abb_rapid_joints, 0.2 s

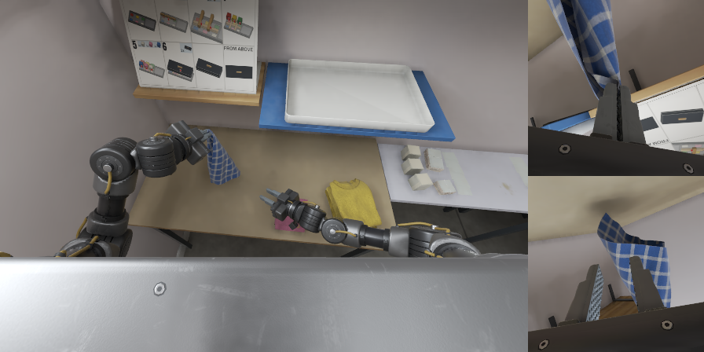R joints 23 28 -83 90 17 -8 39, 448 -8 899, 58 73 -36, -76 64 8, 30. L joints 19 22 -11 128 -70 -63 44, 546 182 1138, 80 -28 -53, 57 64 52, 2. Torso joints 941. Base. Head 0 60. Camera 117 0 1620, 50 0 -87, 0 -100 0
T_ROB_R: MoveAbsJ [22.7,28.2,-83.1,90.1,16.6,-8.3,39.2], vmax, fine, tool0;
T_ROB_R: g_MoveTo 29.6;
T_ROB_L: MoveAbsJ [19.0,21.7,-10.6,128.5,-70.5,-63.2,44.0], vmax, fine, tool0;
T_ROB_L: g_MoveTo 2.0;
Set_torso [941.3];
Set_base [0.0,0.0,0.0];
Set_head [0.1,60.0];

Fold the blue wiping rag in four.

T_ROB_L: g_MoveTo 4.9;
Set_base [-0.2,0.0,0.0];
